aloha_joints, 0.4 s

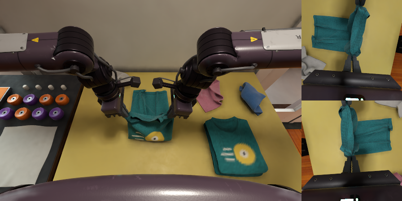R joints 110 40 -109 125 -64 10 87, 376 -73 954, -1 21 -98, 100 -3 -2, 4. L joints 107 45 -107 125 -67 10 82, 380 96 954, -1 -21 -98, -100 -3 2, 5. Torso joints 720. Base. Head 0 56. Camera 124 0 1419, 56 0 -83, 0 -100 0
[1.871, 0.783, -1.868, 2.180, -1.170, 0.173, 1.439, 0.04, 1.913, 0.693, -1.908, 2.174, -1.118, 0.181, 1.518, 0.03, 0.720, 0.000, 0.000, 0.000, 0.000, 0.979]

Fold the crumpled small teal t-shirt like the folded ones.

[1.830, 0.670, -1.889, 1.896, -1.179, 0.258, 1.386, 0.06, 1.870, 0.604, -1.934, 1.891, -1.133, 0.273, 1.447, 0.00, 0.719, 0.000, 0.000, 0.000, 0.000, 0.978]
